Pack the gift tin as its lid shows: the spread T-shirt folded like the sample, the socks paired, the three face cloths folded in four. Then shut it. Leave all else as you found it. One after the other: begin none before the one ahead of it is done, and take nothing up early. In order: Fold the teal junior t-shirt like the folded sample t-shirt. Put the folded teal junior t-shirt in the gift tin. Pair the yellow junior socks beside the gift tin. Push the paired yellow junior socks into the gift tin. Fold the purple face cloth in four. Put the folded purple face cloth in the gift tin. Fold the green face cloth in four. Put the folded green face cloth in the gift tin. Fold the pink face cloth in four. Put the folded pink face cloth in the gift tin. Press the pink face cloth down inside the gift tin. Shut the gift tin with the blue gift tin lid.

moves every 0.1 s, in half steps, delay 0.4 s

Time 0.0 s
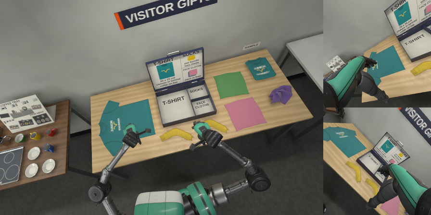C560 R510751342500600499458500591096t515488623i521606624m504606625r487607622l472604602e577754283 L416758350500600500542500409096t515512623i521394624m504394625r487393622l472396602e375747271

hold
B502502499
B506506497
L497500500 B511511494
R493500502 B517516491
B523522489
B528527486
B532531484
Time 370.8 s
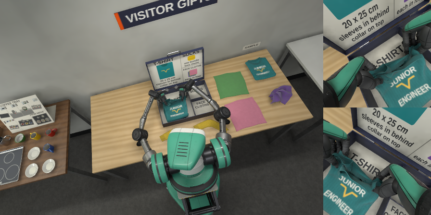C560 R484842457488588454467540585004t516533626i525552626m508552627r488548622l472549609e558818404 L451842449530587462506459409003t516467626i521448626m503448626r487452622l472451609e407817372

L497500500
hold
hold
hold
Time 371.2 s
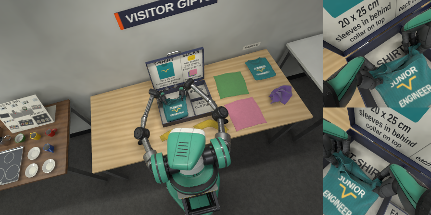C560 R484843458489587452467543584004t516533626i525552626m508552627r488548622l472549609e556818404 L450843451530587460506457410003t516467626i521448626m503448626r487452622l472451609e408817373

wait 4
R502502504498500499500 L497502503
R502504507 L496504505497500500500
R499506510497500497500 L495508509494500501500
R500508513494500498500 L495510512494500501500
R498510514494498498500 L496510515494500501500
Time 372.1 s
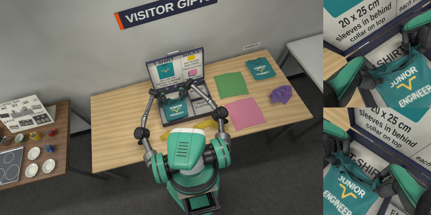C560 R484844458489587452467543584004t516533626i525552626m508552627r488548622l472549609e555818404 L450843451530587461506457410003t516467626i521448626m503448626r487452622l472451609e408817373

R498512514494498498500 L494512516494502501500
R498512514494500498500 L494512516494502501500
R498514514495500496500 L494512513494500501500
R498514514495498496500 L494514513494500501500
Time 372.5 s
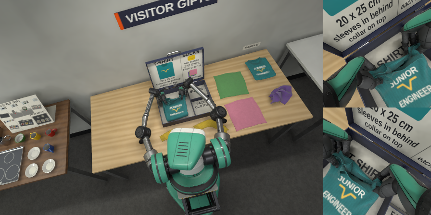C560 R483845461490585448467546582004t516533626i525552626m508552627r488548622l472549609e551816405 L450845453530585457506453412003t516467626i521448626m503448626r487452622l472451609e412816375

R498512514495498496500 L494514513494502501500
R500512513497498497500 L495510512496502502500
R501510508498498499500 L497508510497502503500
R501506506498498499500 L496508507499502502500
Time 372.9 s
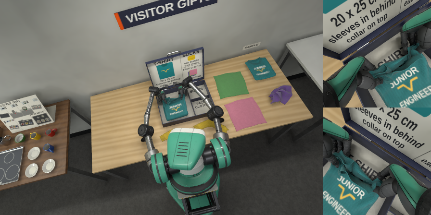C560 R482848463492583445468550580004t516533626i525552626m508552627r488548622l472549609e545814405 L449848456530583453505449414003t516467626i521448626m503448626r487452622l472451609e418813377

R502504507498498499500 L496504505
L496502502
L496500502499500502500
hold
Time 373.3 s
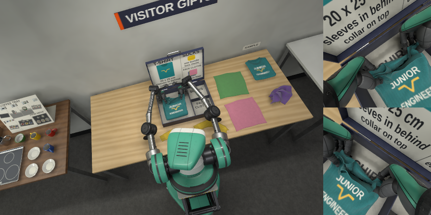C560 R482850465494582442467553578004t516533626i525552626m508552627r488548622l472549609e540813404 L449850458529581450503447415003t516467626i521448626m503448626r487452622l472451609e424811379

hold
hold
R502500501t503535485i495484492m497487494l500501500 Lt503463483i498519491m502510495
Rt501523491i496492496m496495496r499506500l499506501 L497500500502500501500t502475490i499508497m501502497r500494500l499495500
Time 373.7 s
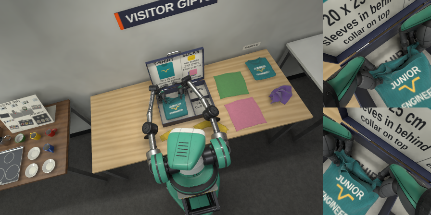C560 R482850465495581442467553578004t516533626i525552626m508552627r488548622l472549609e538812404 L449850458529581449503446416003t516467626i521448626m503448626r487452622l472451609e426810379

R503500503t500505497i498507500m497507499r499515500l499516501 Lt500495497i500494499m501490500r500486500l498484501
R503498503503500500500t500494499i500514500m498513499r500517500l500517500 L497500500t499507499i500487500m500487500r500483500l499482501
Rt500491499i499513499m499512499r501513500l501513500 Lt499510499i500486499m501488499r500487500l501488500
R502500501t499490500i499511498m498510498r501507500l501506499 L499498502503500500500t499511500i499489498m500492499r500492499l501495499
Rt499496500i499504499m499504499l501504499 Lt500505500i500496499m500497500l501496499
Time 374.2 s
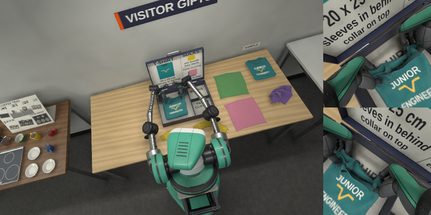C560 R482850465495581442467553578005t515534625i522554626m506554627r487551622l471552610e538812404 L449850458529582450503447415005t516465625i521445627m503446626r487449622l472448609e426810379

R499498502i500500501m500501500 Lt500501500i500501500
R499498502502500501500t500503500i500502501m500501501r500499500l500499500 Lt500499500m500501500
Rt501508499i500499500m500499500r500498499 Lt500498500
Rt501513497i500496498m500497499r500497500l500497500
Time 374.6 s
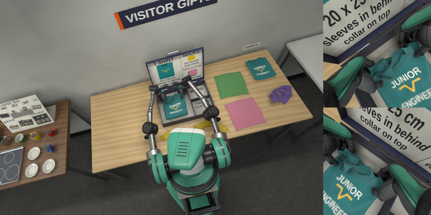C560 R482850466495582443467552578028t515525624i521569625m504568625r488567622l472568609e539812404 L448850459528582451503448415028t515475624i521431625m504432625r487433622l472433610e425810379

Rr500498500
Rt500505499
Rt500500501i500500501m500500501l500499500
Rt500497502i500501501r500499500 L500498500502500501500
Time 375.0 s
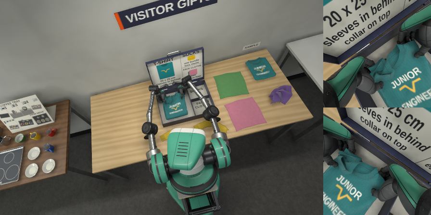C560 R482850466494582443466552579024t515530624i521569625m504568625r488566622l472568609e539812404 L448850459529582451503448415027t515474624i521432626m504432625r487432621l472430609e425810379

R502498501503500500500r500498500l500498500 L500498503
R500498503506500499500m500499500r500497500l500498500 L500498503504500501500
R499498504507500501500l500498500 L500498503507500501500
R499498504506500502500t500499500 L499498504507500501500
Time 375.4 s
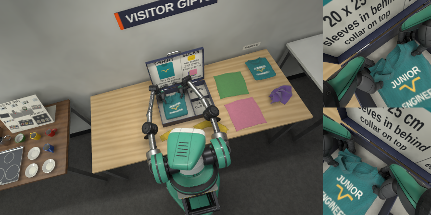C560 R482850466494582443466552579017t515535623i521567625m504566625r488564622l472566609e539812404 L448850459528582451503448415026t515474624i521432626m504432625r487432621l472430609e425810379

R498498506506500502500l500499500 L498496506507500501500
R499498507507500501500 L498496506507500501500
R499496504507500501500t500499500 L498498506507500501500
R499496504509500502500 L501498506509500502500
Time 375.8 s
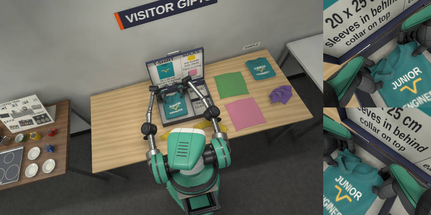C560 R482850467494585447466548581018t516533624i521567625m504566625r488562622l472564609e541813405 L448850460528584454504451413026t515474624i521432626m504432625r487432621l472430609e423811378

R499496504509500502500 L499498504507500504500
R501498506506500502500 L499498504506500502500
R501498506506500502500 L499496504507500501500
R499498504507500501500 L499496504507500501500
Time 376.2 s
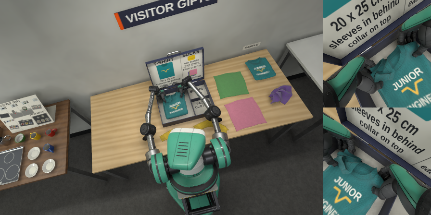C560 R481850469493587452466543583020t515532624i521567625m504566625r488561622l472563609e543814405 L448850462527587459504456410026t515474624i521432626m504432625r487432621l472430609e421813378

R497496503509500502500 L499496504507500501500
R499496504509500502500 L499496504507500501500
R501496506507500501500 L499496504509500502500
R499496504507500501500 L500496503509500502500
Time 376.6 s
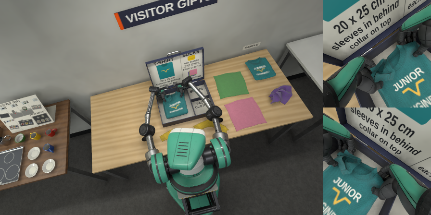C560 R481850470492589456465539585020t515532624i521567625m504566625r488561622l472563609e545815405 L447850463525589463505461408026t515474624i521432626m504432625r487432621l472430609e418814377

R499496504506500502500 L500498503507500501500
R500496503506500502500 L499498504507500501500e488498495
R500496503507500501500 L499496504506500502500
R500496503507500501500 L499494502506500502500
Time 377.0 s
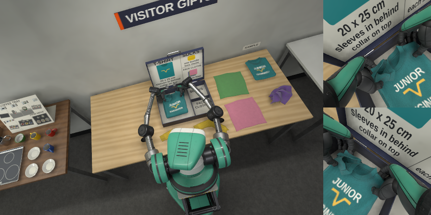C560 R481849471491592461465533587020t515532624i521567625m504566625r488561622l472563609e547816405 L447849464524592469505466406026t515474624i521432626m504432625r487432621l472430609e416815376

R499498502506500502500 L499496502504500501500
R499498502 L499498502503500500500
R499498502503500500500 L499498502503500500500
hold
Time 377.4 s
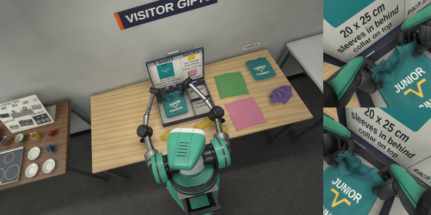C560 R481849472490593466464529589020t515532624i521567625m504566625r488561622l472563609e549817405 L447849465523593473505471404026t515474624i521432626m504432625r487432621l472430609e414815375

hold
hold
hold
hold
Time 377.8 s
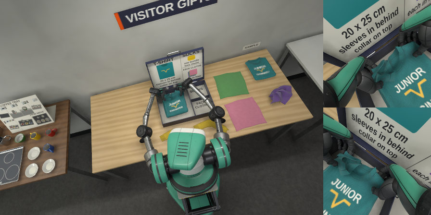C560 R480849473490594468464527589020t515532624i521567625m504566625r488561622l472563609e550817405 L447849466523594475505473404026t515474624i521432626m504432625r487432621l472430609e413815375

R500498500502500501500 L502498501503500500500t500502500i500498500m500498500r500498500l500498500
R500496503504500501500t500497500i500501500m500501500r500503500l500503500 L500496503504500501500
R501494506507500501500t500494500i500502500m500503500r500507500l500507500 L499494504506500502500i500499500l500499500
R501492506509500502500t500493500r500508500l500508500 L499492504509500502500
R499488507510502503500m500505500 L498490506512500502500
R499484510513502503500m500506500e518496500 L496486507513500503500
R501482508513500503500 L496484505513500503500
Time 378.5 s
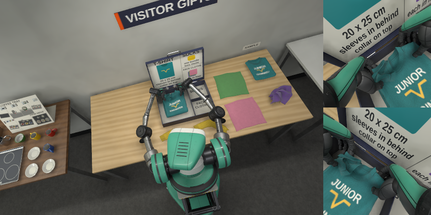C560 R480848473489595469464525590022t515530624i521567625m504565625r488563622l472565609e550817404 L447848466523595476505475403029t515475624i521431626m504431625r487430621l472428609e413815375

R502480507513500503500m500508501 L497484503512500502500
R500480503513498503500m500504501 L497480500512500502500
R503476500513500503500m500500501 L498476499512500502500
R504472498512500502500m500498500 L498472496513500503500
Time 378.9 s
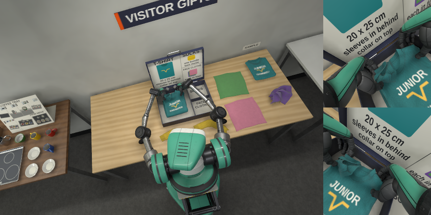C560 R480846475487597477464517592028t515524624i521569625m504566624r488570622l472572609e554817404 L446846467520597485506483402030t515476624i521431626m504431625r487430621l472428609e410816373

R504470498512500502500 L498472496512500502500
R504470498509500502500 L497472495509500502500
R504472495506498499500m500499500 L497472495505500504500
R508470491504498498500 L498470490503500505500
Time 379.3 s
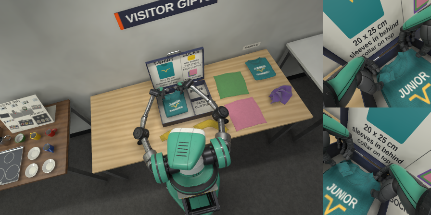C560 R481842476485598486464507593031t515524624i521569625m504571626r488570622l472572609e558817404 L446842468519598493506492401030t515476624i521431626m504431625r487430621l472428609e406816372

R509470486504500498500 L497468485
R511470483504500498500 L495468481503502503500
R510470482505498497500 L498470477502502504500
R512470479 L499474476502502504500e482486490
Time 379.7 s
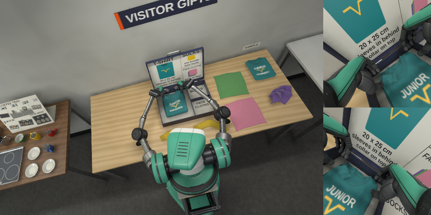C560 R481836475485599492463502593030t515524624i521569625m504570625r488570622l472572609e560816404 L445836467516599499506498400030t515476624i521431626m504431625r487430621l472428609e404815371

R512474479503498497500 L498474475502502504500
R512478479503498497500e518486497 L496476476502502504500
R512478479503498497500 L496480476502502504500
R511480478501498496500 L499482476500502503500
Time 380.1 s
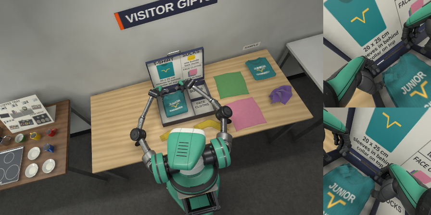C560 R484830472487599496462499593030t515524624i521569625m504569625r488570622l472572609e563815403 L444830463514599500505500400030t515476624i521431626m504431625r487430621l472428609e401813369

R512482476501498496500 L499484473499502504500
R512484476501498496500 L499482473499502504500
R512484473501498496500 L499484470499502504500
R513486472501498496500 L500486469499502504500
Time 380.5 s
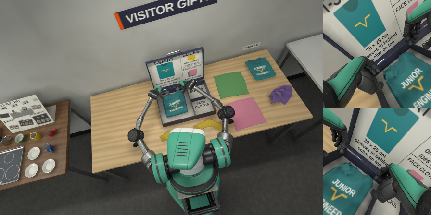C560 R487825468489599497461498592030t515524624i521569625m504569625r488570622l472572609e567812403 L444825458511599502504502400030t515476624i521431626m504431625r487430621l472428609e398811367

R514488470500498497500 L500488469499502504500
R513492475498498496500 L500490472497502503500
R511492478500498497500 L501492474497502503500
R507494482500498497500 L500494482
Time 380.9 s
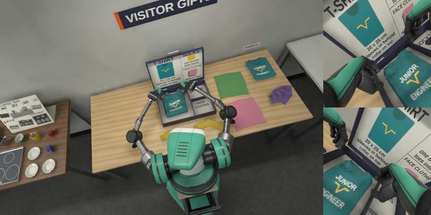C560 R489822463492600498460498592030t515524624i521569625m504569625r488570622l472572609e570811402 L443822452508600501503501400030t515476624i521431626m504431625r487430621l472428609e395810365

R506496487 L500496487
L501498493
hold
hold
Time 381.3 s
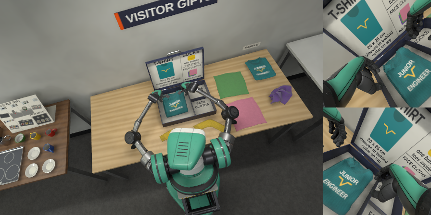C560 R492820457494600498459499591030t515524624i521569625m504569625r488570622l472572609e573811401 L443820447505600500501500400030t515476624i521431626m504431625r487430621l472428609e393810363

hold
R503498497501500498500 L506504499503498503500t500495500i500506500m500505500r500504500l500505500
R507496495 L510508501506496502500
R511494493 L517516501506494502500t500495500i500506500m500505500r500504500l500505500
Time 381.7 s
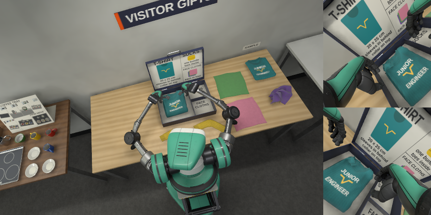C560 R492820456495600498459500591030t515524624i521569625m504569625r488570622l472572609e573811401 L443820446505600500501500400030t515476624i521431626m504431625r487430621l472428609e393810363

R515492492500502497500 L522522502509492502500t500498500i500501500m500502500r500505500l500504500
R519492490 L526526503510490503500t500493498i500505499m500502499
R523490488500502497500 L527528502512488505500t500499500i500501500m500502500r500501500
R526492485500502497500 L527530502513488506500t500496499i500503499m500502500r500501500
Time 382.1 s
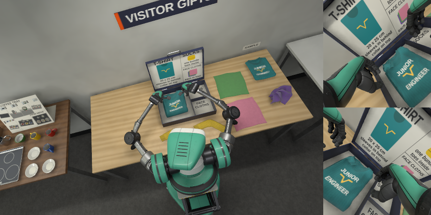C560 R494819456495600499459499591030t515524624i521569625m504569625r488570622l472572609e574811400 L445822446504600503504503400020t515471624i521437626m504435625r487434621l472433609e393811363

R527492483501502496500 L524532502515488504500t501489497i500506498m500504499
R525492482 L522534502513488503500t500500501i500501500m500501500
R527492481501502498500 L520534501513488503500t500496499i500502500m500502500e506510505
R529494480500502497500 L519532503512488505500t499506502i500496501m500499501
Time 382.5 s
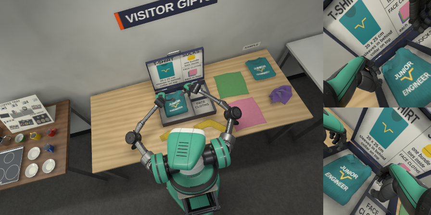C560 R498817453497600499460500592030t515524624i521569625m504569625r488570622l472572609e578811399 L450828447500599512512512401014t515467624i521439625m504438625r487437621l472436609e394814364

R531494479500502497500 L519534503512490505500
R531494479e530492483 L516534503510492503500
R535496477500504500500 L512536505512492502500
R537494474 L511536509512492502500t500501500
